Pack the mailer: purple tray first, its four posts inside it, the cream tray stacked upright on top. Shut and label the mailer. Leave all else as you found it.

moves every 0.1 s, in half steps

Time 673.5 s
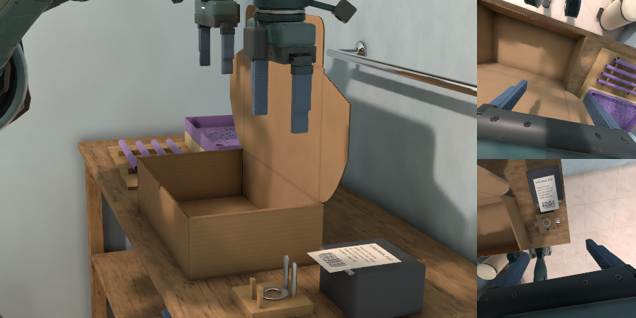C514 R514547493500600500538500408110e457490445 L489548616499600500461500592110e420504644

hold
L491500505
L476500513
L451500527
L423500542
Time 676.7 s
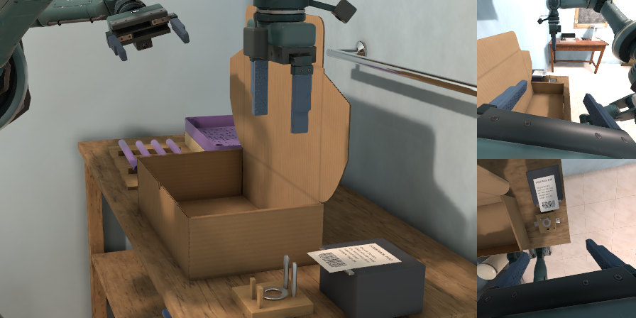C514 R514547493500600500538500408110e457490445 L463534599544525413410514459110e370527674

L558462558402432563500
L556484577401436565500
L549506591403438566500
L538530599407440566500
L526550600412442561500
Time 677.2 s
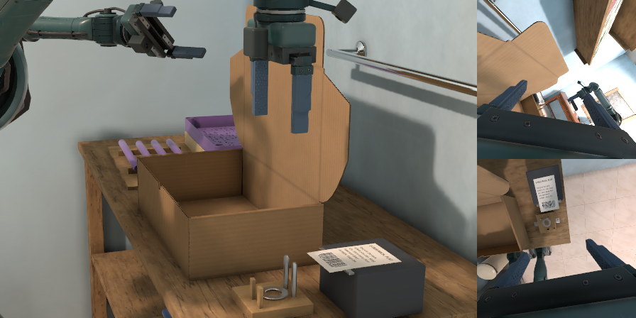C514 R514547493500600500538500408110e457490445 L477532620584498446465422447110e359532674

L513568596418444558500
L501578588426448555500
L489580577434452548500
L480578564443456543500
L475572550453462537500
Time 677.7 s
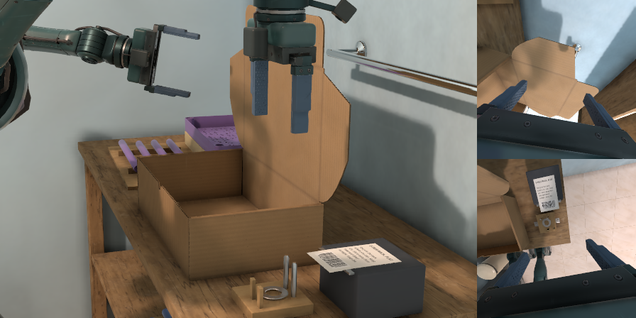C514 R514547493500600500538500408110e457490445 L476552642597521486522403507110e351535672

L474562539463468531500
L477552529471476523500
L482536518479482516500
L491520509488490510500
L496506503
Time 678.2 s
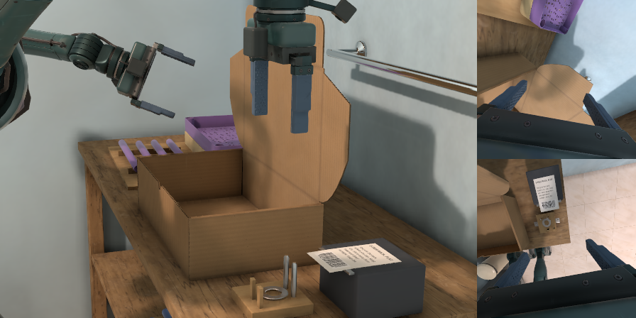C514 R514547493500600500538500408110e457490445 L471564649593537498535414536110e348535672

hold
L500500500
hold
L499500502500500500460
L497504510500500504460
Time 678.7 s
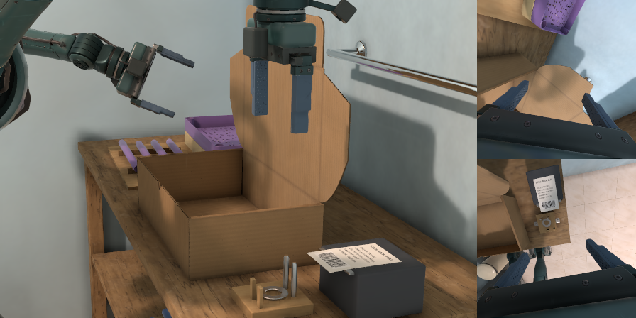C514 R514547493500600500538500408110e457490445 L470564649593538498536414537100e348535672

L495506520501498512460
L490512533499498524460
L488518543500498536460
L483522552500498545460
L479524556498498548463
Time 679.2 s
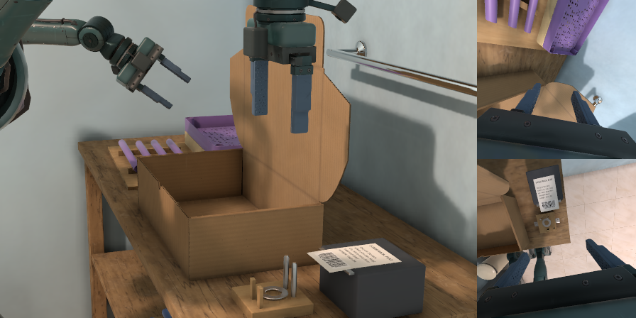C514 R514547493501600500538499408110e457490445 L467568660577563500559428538055e350533672

L477524560498498548500
L477522560498498548500
L475522559499496551500
L474522561499496551500
L473520563499496551500
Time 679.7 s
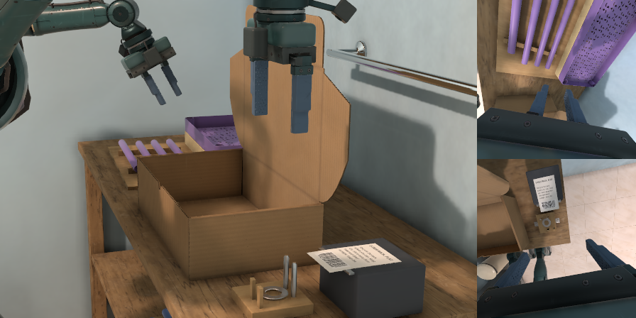C514 R514547493501600500538499408110e457490445 L460574676541591500583462540032e361532674

Re498500499 L473518563500496549500e567486500
L473518560500498549500e571484497
L474516556500498549500
L480514546500496540500
L487508531502498523500
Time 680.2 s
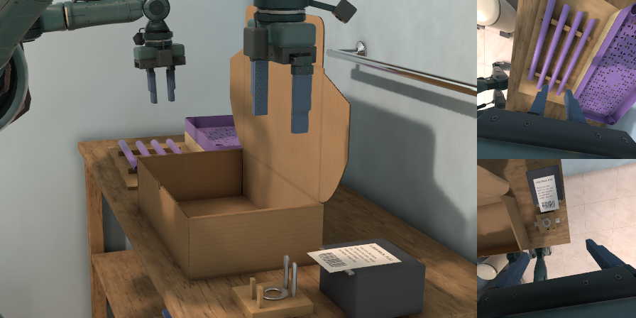C514 R514547493500600500538500408110e457490445 L454578690502600500591498542032e379529673

L492504516502498510500
hold
hold
hold
hold
B501501497
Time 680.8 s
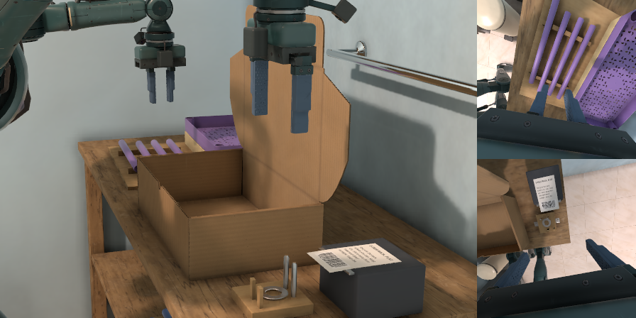C514 R514547493501600500538500408110e457490445 L453578692500600500590500543032e381529672

B504506486
B508514469
B512520455
B513521453
B511517462
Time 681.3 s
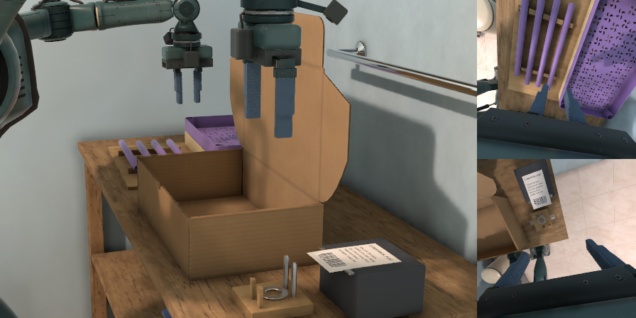C514 R510547487501600500529500404110e447490444 L469578690500600500594500533032e398529679

L500500500 B506508480
hold
hold
hold
hold
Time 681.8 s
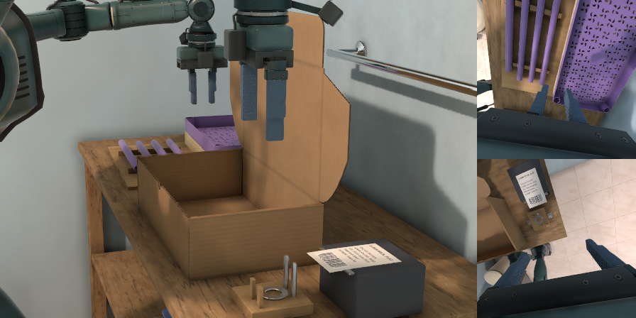C514 R508547484500600500524500403110e444490444 L478578689500600500596500529032e404529681

hold
hold
L498510513
L495522529
L489542553
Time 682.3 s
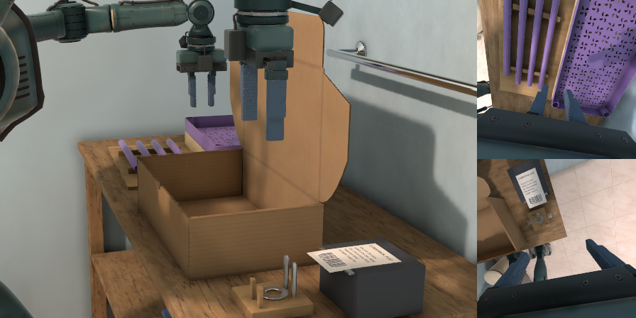C514 R508547484500600500524500403110e444490444 L477582693500600500596500529032e403530681

L486558573
L486566578
L488562565
L495554538
L499546515
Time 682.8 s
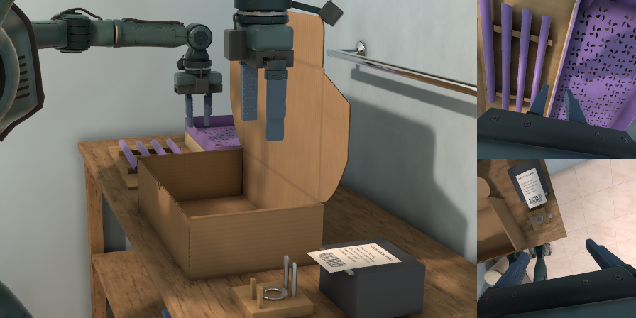C514 R508547484500600500524500403110e444490445 L474598709500600500596500528032e405536680

L501540503
L500536500500498500500
L500528500
L500518500501500498468
L500508500
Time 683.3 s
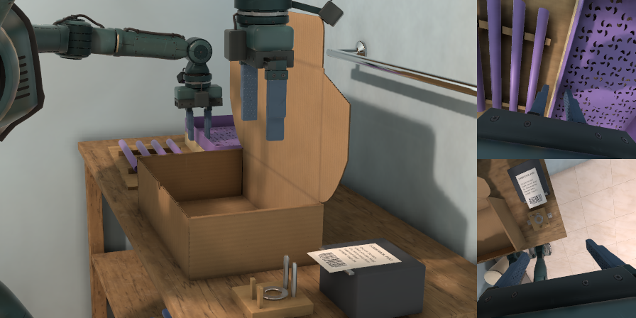C514 R508547484500600500524500403110e444490445 L474605709500600500596500529026e406539680

hold
hold
hold
hold
L500498500
L500490500500498500500
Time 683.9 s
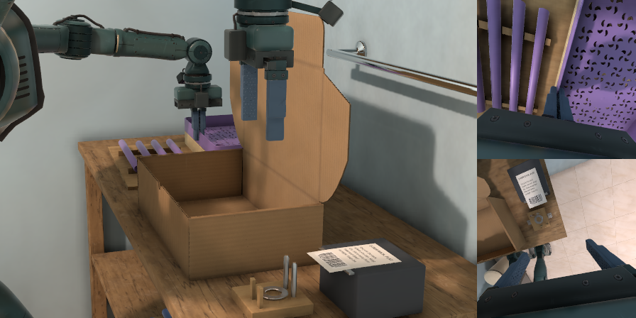C514 R508547484500600500524500403110e444490445 L474605709500600500596500529002e406539680

L500478500
L493460496e483478507
L479448492
L443452481
L406464469500498500500
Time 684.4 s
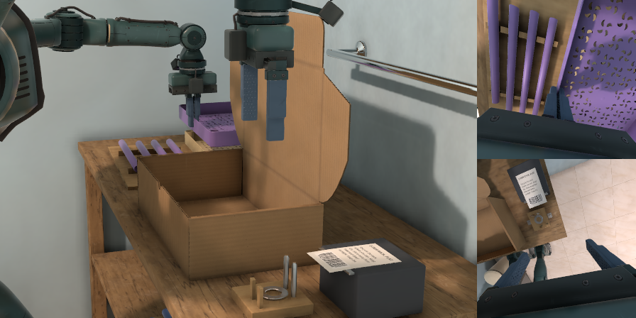C514 R508547484500600500524500403110e444490445 L469595707500600501595500530002e398535683

L383470462
L378472458498498499500
L377474455
L384476451
L408478439499498502500
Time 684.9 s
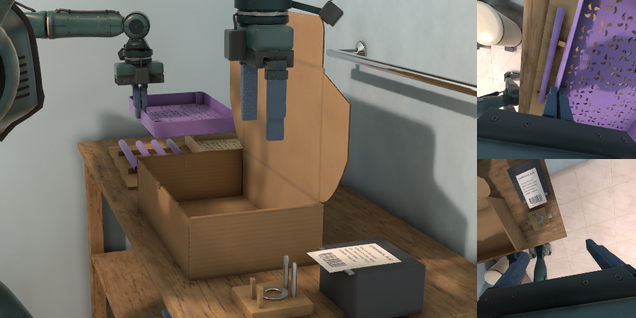C514 R508547484500600500524500403110e444490445 L437588695501600501595499531002e363532684

L438482422
L477488402
L510494385498498499500
L528498376
L536500373
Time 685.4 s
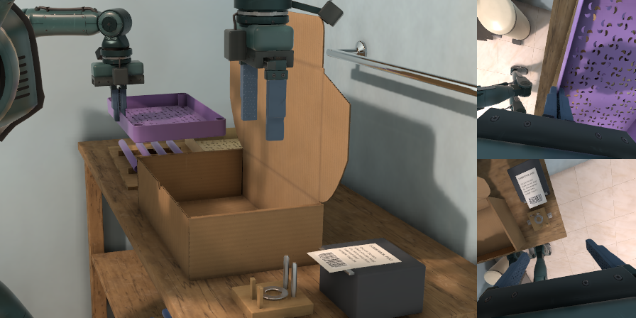C514 R508547484500600500524499403110e444490445 L432585669500600501594500533002e359532683

L539500372
Re500500500 L543498372e606500512
L545498373e621496504
L546498375498500499500e631496491
L546500375e638500479
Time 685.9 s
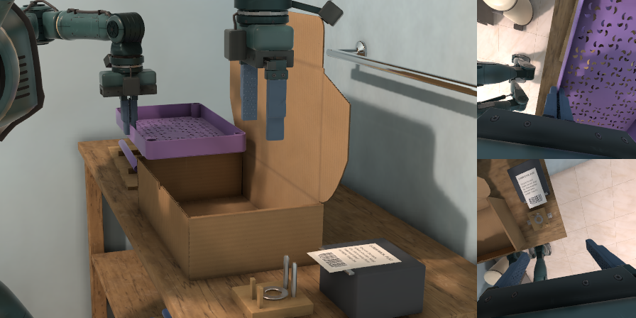C514 R508547484501600500524499403110e444490445 L443585635500600501594500533002e388532685

L547500374e641500463
L547500374e639500448
L545498377e632498436
L544498384e615498425
L542500392e600496424
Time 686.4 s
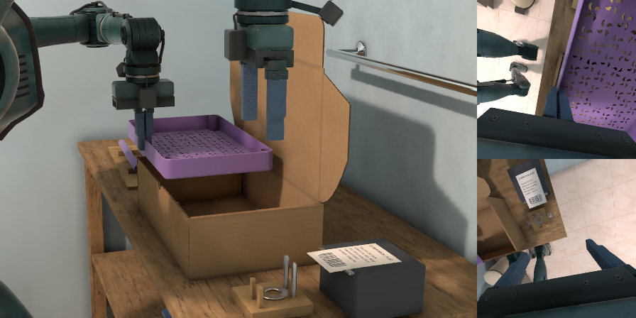C514 R508547484500600499524499403110e444490445 L456585602500600500594500533002e424532670

L540502406
L536500418
L535500426
L534500432
L526500448
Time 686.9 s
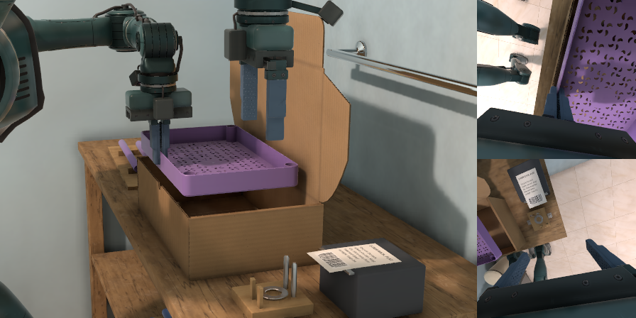C514 R508547484500600500524499403110e444490445 L465586580500600500594500533002e442532651

L516500468
L507500486
hold
hold
hold
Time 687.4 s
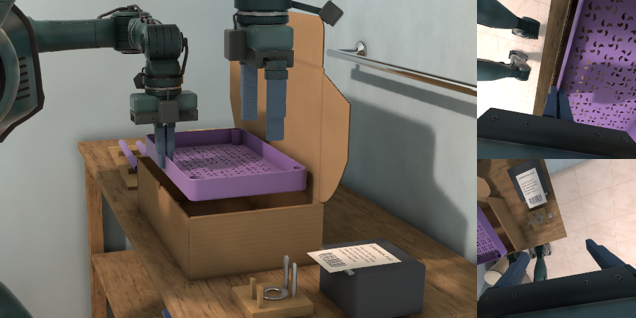C514 R508547484500600500524499403110e444490445 L467586576500600500594500533002e444532647

L505514503
L509530504
L509544504
L510550503
L506558501
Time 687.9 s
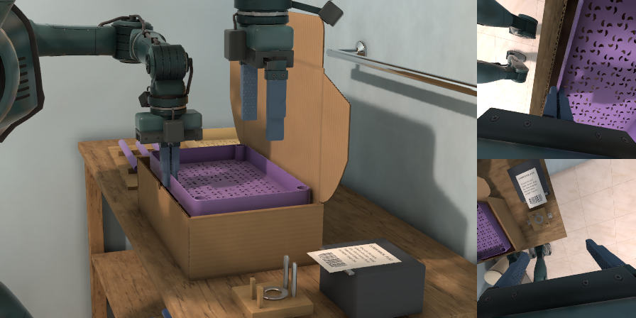C514 R508547484500600500524500403110e444490445 L469596576500600500594500533002e444537647

L503562499e500526496
L500566500e499524497
L500564500e498530495
L502556501
L502544501
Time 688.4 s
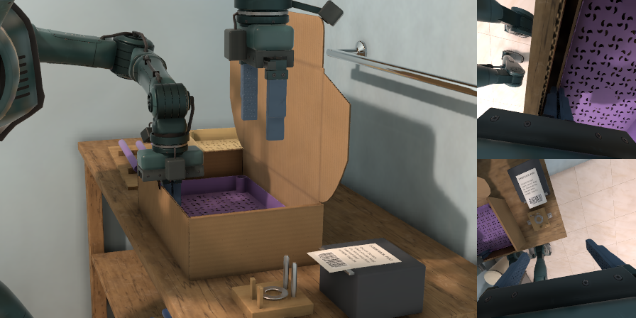C514 R508547484500600500524500403110e444490445 L469613576500600500594500533002e444545646

L499530502
L500516500500500500500
L502510501499500506500
L505510503496500512511
L505510503497500510500
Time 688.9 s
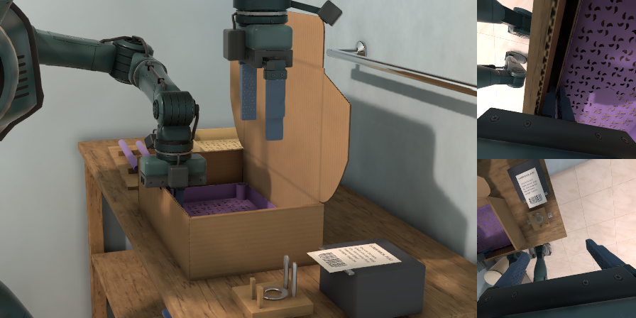C514 R508547484501600500524500403110e444490444 L470615576495600498594505533010e443547645

hold
hold
L502508501499500502500
hold
hold
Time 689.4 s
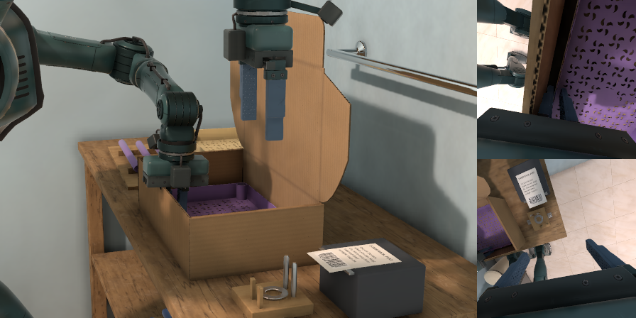C514 R508547484501600500524500403110e444490444 L470615576494600498594507533013e443547645

L501494503
L501476503500500500500
L509444504
L516422512501502498516
L510422538e489450530
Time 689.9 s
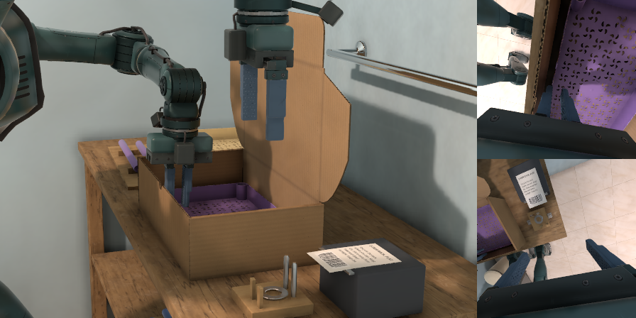C514 R508547484500600500524500403110e444490445 L472603579495600498595506532021e444542647

L495434569
L478448594501500498500
L467460607501502498500
L462472613501502498500
L460482612e407484579
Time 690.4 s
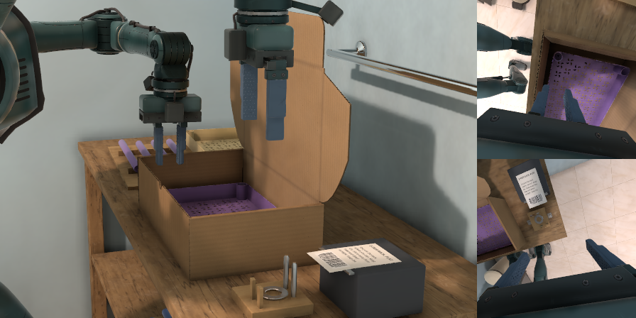C514 R508547484500600500524500403110e444491445 L465591605497600498595504531029e428535666

L457494615
L456502616503502499500
L457506615
L457506615501502498500
L458506617
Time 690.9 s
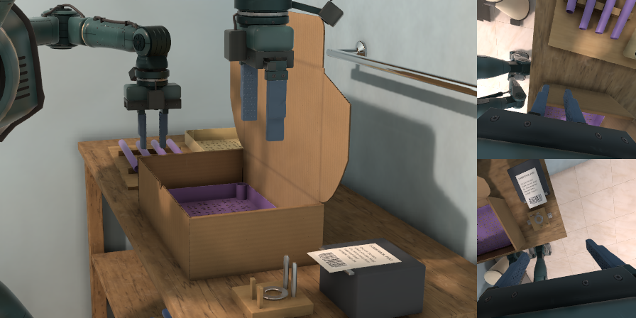C514 R508547484500600500524500403110e444490445 L453592636498600499595502530029e399534682

L458506617503500499500
L457506615503500499500
L457506615501502498500
L458506611501502498500
L460506603
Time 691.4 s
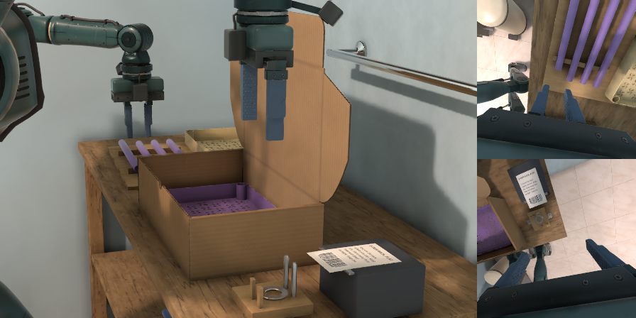C514 R508547484500600500524500403110e444490445 L442593666499600499596501529029e372533685

L471504577503500499500
L482502549
L493500523
hold
L500500500
hold
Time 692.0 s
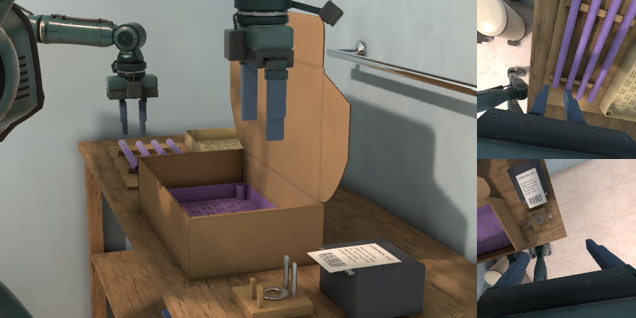C514 R508547484500600500524500403110e444490445 L439593676500600500596500529029e364533684

L499502502
L495512515
L491524536
L482542567
L478556590
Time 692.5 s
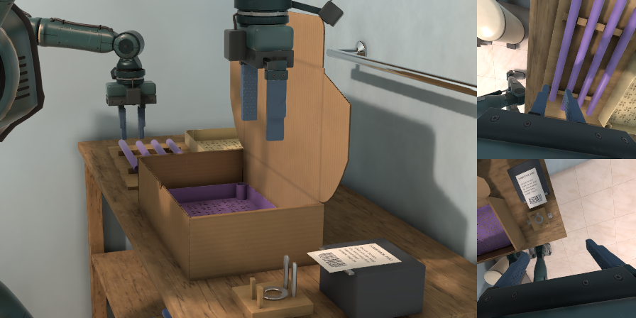C514 R508547484500600500524500403110e444490445 L436600686499600500596500529029e363533684

L478562590
L481560575
L487554549
L494546526
L497534510
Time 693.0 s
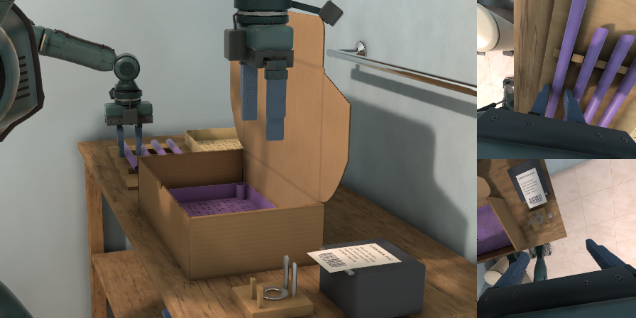C514 R508547484500600500524500403110e444490445 L432615700500600500596500529029e363534684

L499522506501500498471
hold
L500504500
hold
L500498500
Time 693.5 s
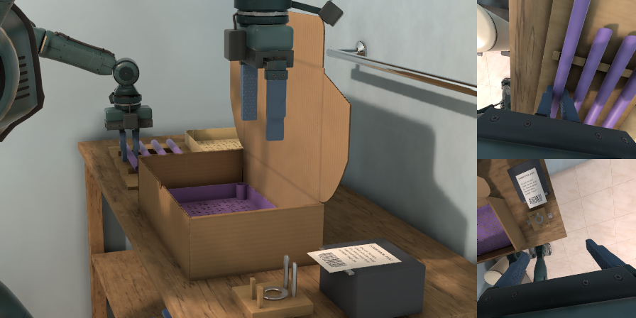C514 R508547484500600500524500403110e444490445 L432616701500600500596500529016e364534684

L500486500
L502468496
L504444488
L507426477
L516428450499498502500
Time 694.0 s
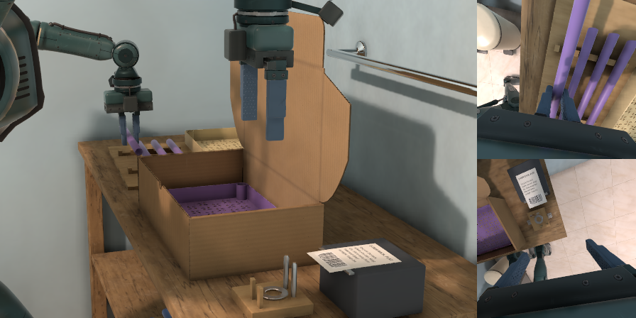C514 R508547484500600500524499403110e444490445 L433603697501600501596499529017e361533684

L526440421
L537452398
L541458386
Re502500501 L543464381e552498508
L543470381498498499500
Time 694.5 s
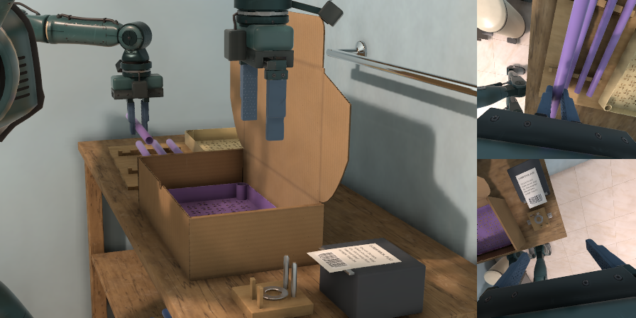C514 R508547484500600499524499403110e444490445 L443592669500600501595500530016e369533685

L546478380
L547490378
L550496380499498502500
L550500380e615498483
L551500378e619494472
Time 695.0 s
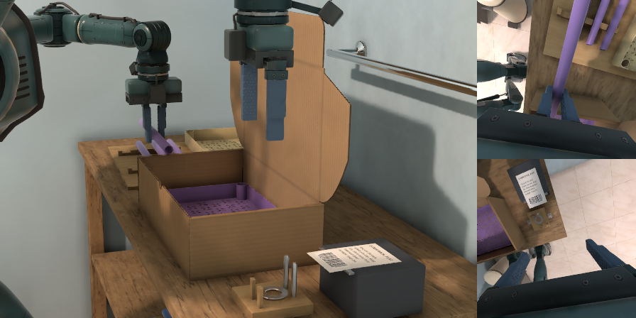C514 R508547484500600499524499403110e444490445 L456589636499600501595500531016e395533683

L551498378
L550500380
L551500378498498499500
L553500379
L550502382
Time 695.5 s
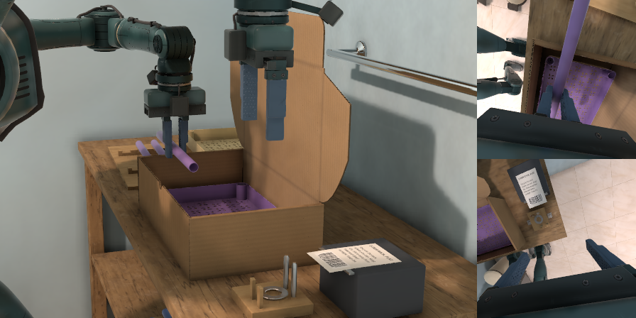C514 R508547484500600499524499403110e444490445 L470589604499600500595501532016e426533668

L545516391e582506420
L541532404e567510424
L531558424
L523580444
L514586462
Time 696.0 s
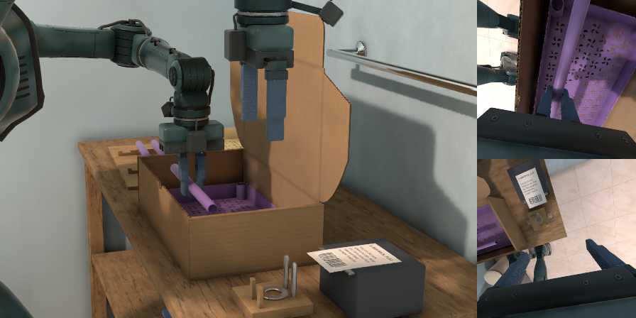C514 R508547484500600500524499403110e444490444 L479603582499600500595501532016e443539649

L511580474
L506568487
L504554497
L502538501
L500524500500498500510
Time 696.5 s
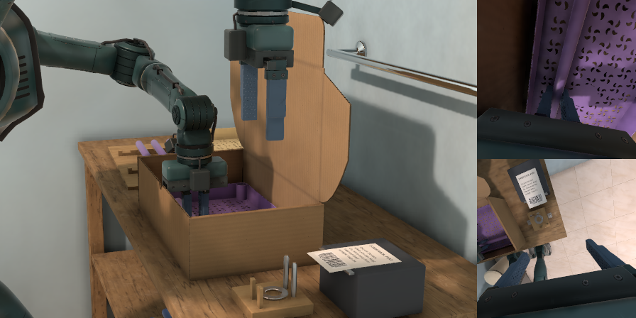C514 R508547484500600500524499403110e444490445 L480618580500600500595500532016e444548644

L499512502500498500507
L499508502500500500500
hold
L499508502
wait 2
L499490502e500488504
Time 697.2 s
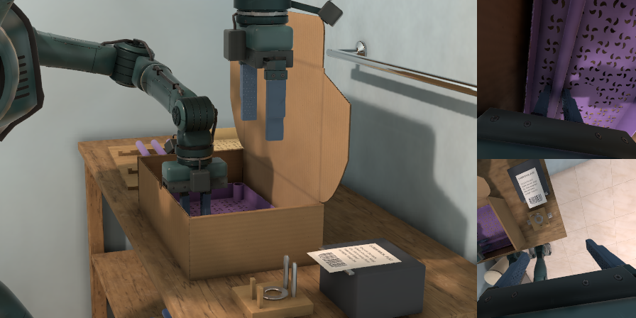C514 R508547484500600500524500403110e444490444 L480618580500600500594500533023e444548644

L498466504e500476509
L498428508e499462515
L494404517500502500506e495448524
L486410547
L474430579500502500500
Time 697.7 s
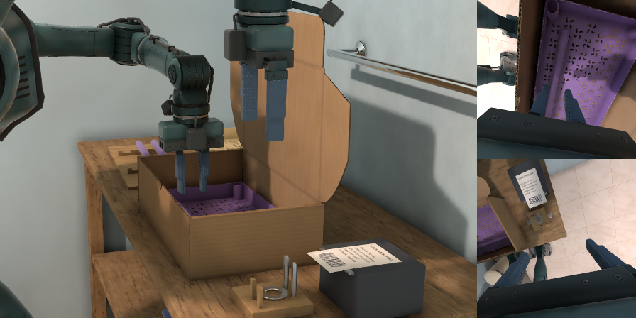C514 R508547484500600500524500403110e444490444 L478600585500600500595500532029e442538650

L467450602500502500500
L465460612
L462474617
L463486620502502501500e407486575
L462498622
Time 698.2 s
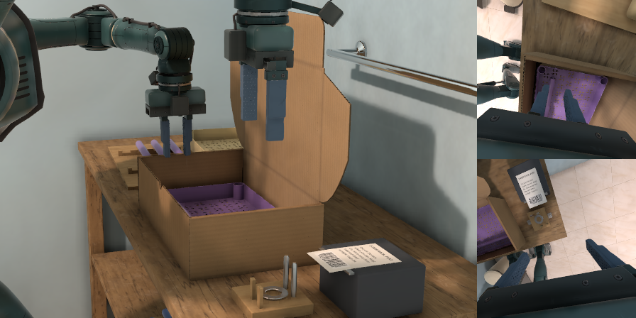C514 R508547484500600500524500403110e444490444 L468591618501600500595499530029e421533672

L462504622499502502500
L464508623500502500500
L464508623
L462508622502502501500
L462506622
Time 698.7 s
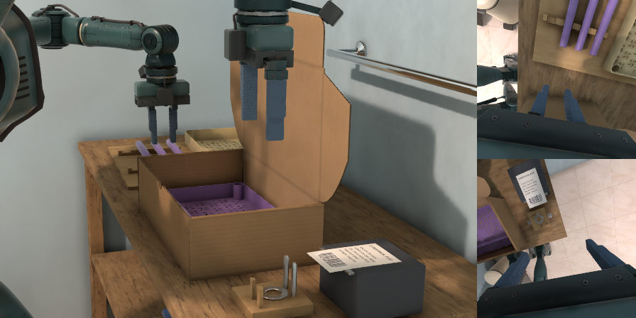C514 R508547484500600500524500403110e444490445 L459592647500600500596500529029e393534684

L464506618
L466506610502502501500
L474506583
L483504552
L492502525
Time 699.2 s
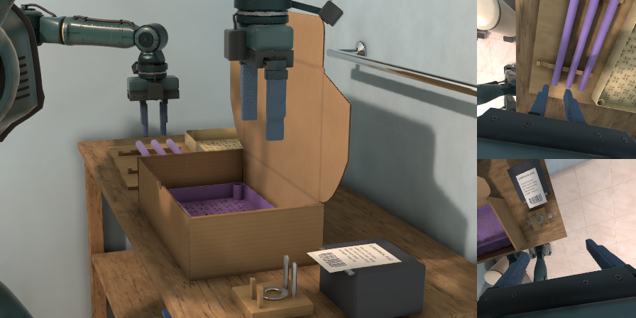C514 R508547484500600500524500403110e444490445 L451594672500600500596500528029e378534686

L498500508500500500500
hold
hold
hold
L496510516
L490524538
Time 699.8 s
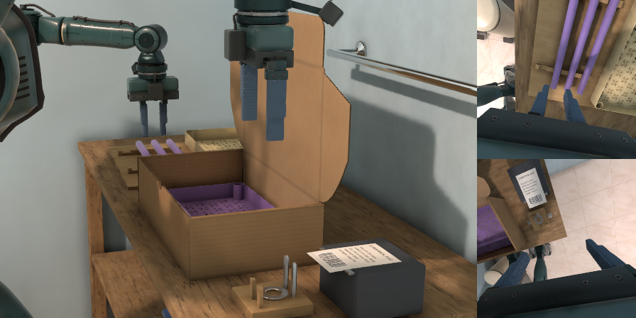C514 R508547484500600500524500403110e444490445 L450595675500600500596500528029e377534686

L480544568
L474558590
L474562590
L478560576
L485554548e499500502
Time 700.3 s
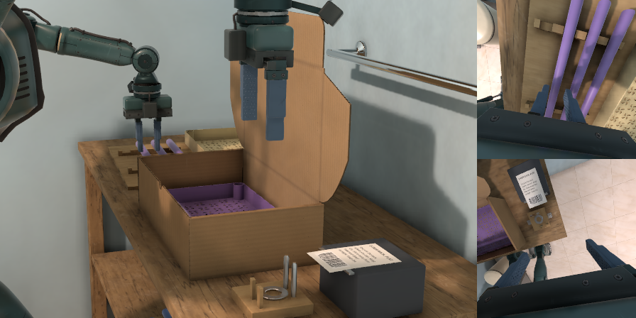C514 R508547484500600500524500403110e444490445 L444610695499600500596501528029e373536685

L492546525
L499532511
L499524506500498500470
hold
hold
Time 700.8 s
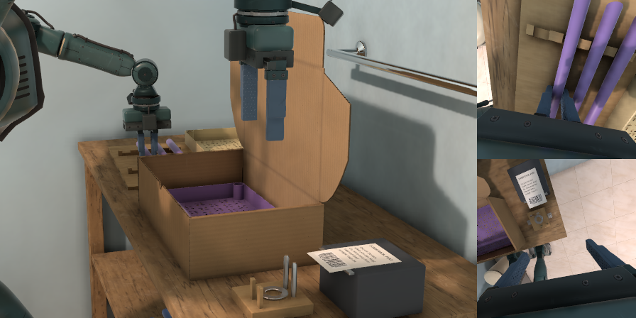C514 R508547484500600500524500403110e444490444 L443617698500600500596500529017e374536685

hold
L500498500
L500486500
L500470496
L503446490
L507428481
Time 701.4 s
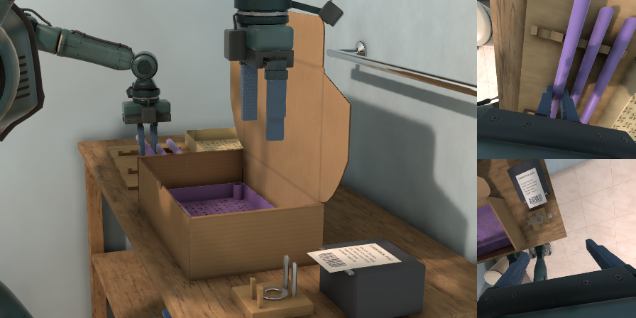C514 R508547484500600500524500403110e444490444 L444610697500600500596500529016e372535685

L515426456500498500500
L525436427
L532446404
L537454393
L540462388e555492502
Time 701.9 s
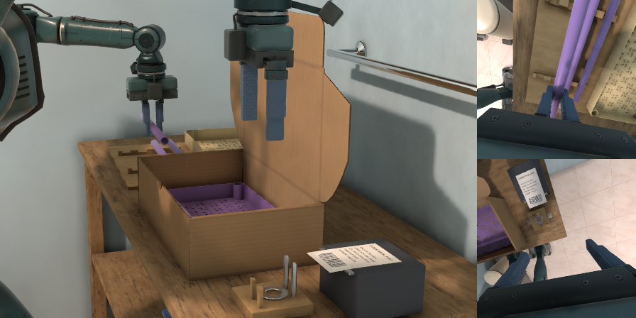C514 R508547484500600500524499403110e444490445 L451594677500600500596500530016e376534686

L542472384499498502500e565492499
L544482384e576494495
L545492382e587498487
L548498381498498499500e592500481
L548500381e596500474
